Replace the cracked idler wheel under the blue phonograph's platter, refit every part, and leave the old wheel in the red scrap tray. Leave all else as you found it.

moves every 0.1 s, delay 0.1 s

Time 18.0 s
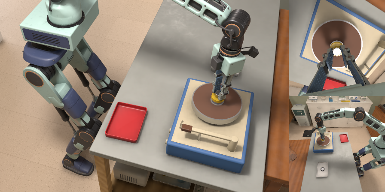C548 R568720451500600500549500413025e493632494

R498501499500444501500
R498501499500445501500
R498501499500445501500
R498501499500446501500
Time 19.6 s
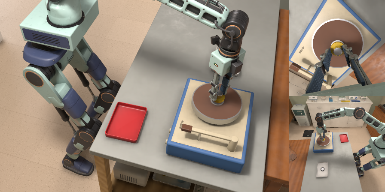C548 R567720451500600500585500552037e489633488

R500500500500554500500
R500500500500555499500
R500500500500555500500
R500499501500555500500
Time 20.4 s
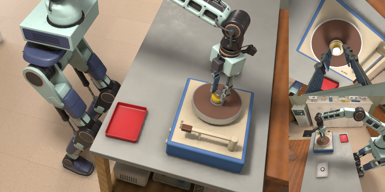C548 R567720451500600500554500416037e493632494

R500499500500555499500
R500500500500555500500
R500501500500555500500
R500500500500555500500
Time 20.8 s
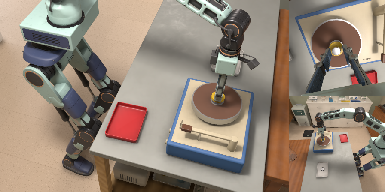C548 R567720451500600500463500407037e495631497

R500499500500555499500
R501500500500555499500
R500500500500555500500
R500500500501555500500
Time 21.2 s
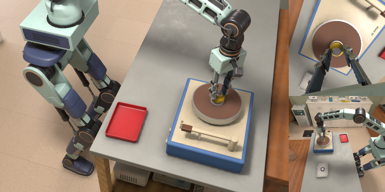C548 R567720451500600500411500455037e497631501

R500500500500555499500
R500500500500554499500
R500500501500556500500
R500500500500556500500
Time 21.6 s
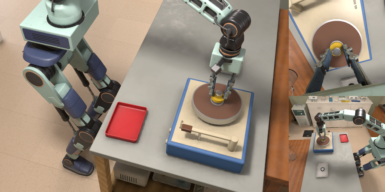C548 R567720451500600500411500546037e499632503

R500500500500555500500
R500500500500555499500
R501500500500555499500
R500500500500555500500
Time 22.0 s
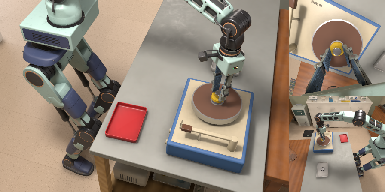C548 R567720451500600500465500594037e501633506

R500500501501551500483
R500500500500531499500
R500500500500506500500
R500500500500478500500
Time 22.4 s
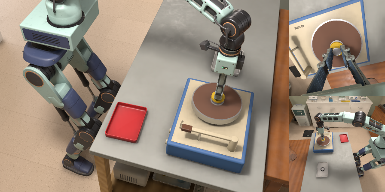C548 R567720451500600500532500595025e502634509

R500500500500457500500
R500500500499448500493
R500500500499445501504
R500500500500445501500
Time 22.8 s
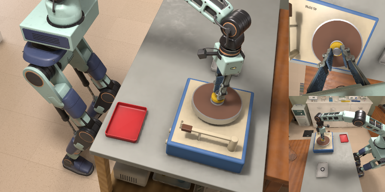C548 R567720451500600500470500595025e501633507

R500500500500445500500
R500500500500445500500
R500500500500444501500
R499500500500444501500
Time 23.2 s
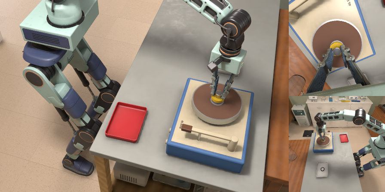C548 R567720451500600500409500541025e499632504

R499500499500445501500
R499500499501445501500
R499500499500444501500
R499500500500445500500
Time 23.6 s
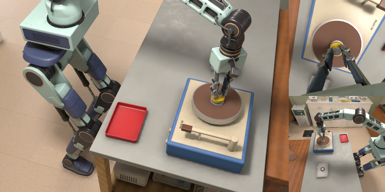C548 R568720451500600500409500459025e497632501

R499500500500446501500
R499500499500445501500
R499500499500445501500
R499501499500445500500
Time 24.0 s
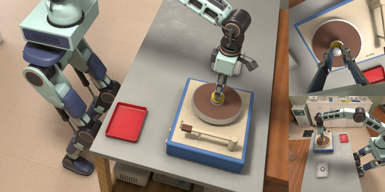C548 R568720451500600500469500405025e495631498

R499501499500444500500
R499501499500445501500
R499501499499445501500
R499501499499445501500
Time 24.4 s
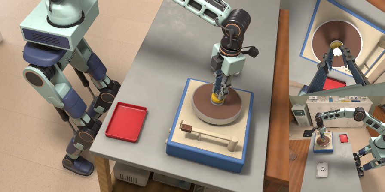C548 R568720451500600500550500413025e493632495

R499501499500445500500
R499501499500445501500
R498501498500445501500
R498501499500445501500
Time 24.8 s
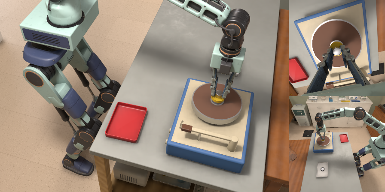C548 R568720451500600500598500479025e491632492

R498501499500445501500
R498501499500445501500
R498501498500449501500
R498501498500467501500
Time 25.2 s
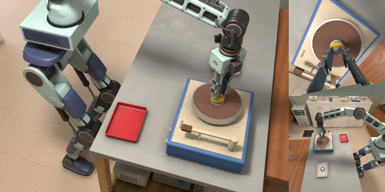C548 R568720451501600500587499549025e490633489

hold
hold
hold
R500500500500500500500
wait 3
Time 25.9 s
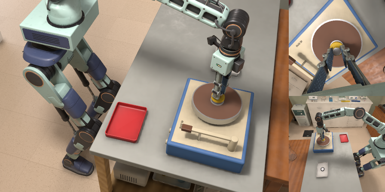C548 R568720451501600500569499573025e489634488

R499501499500503500512
R498501498500508500500
R498501499500524500500
R500500500500542500500
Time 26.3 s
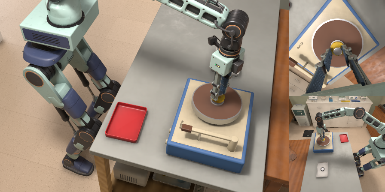C548 R567720451501600500576499565037e489633487

R501500501500551500500
R501500501500554500500
R500500501500555500500
R500500500500555500500
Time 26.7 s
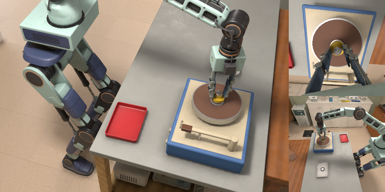C548 R567720451500600500600500494037e491632490

R500500500500555500500
R501499500500555499500
R501499500500555499500
R500500500500555500500
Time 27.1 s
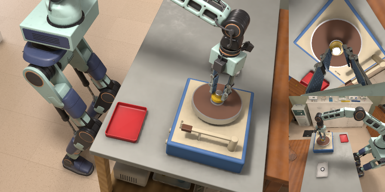C548 R567720451500600500562500422037e492631494

R500500501500555500500
R500500500500555499500
R500499500500555499500
R500500500501554500500
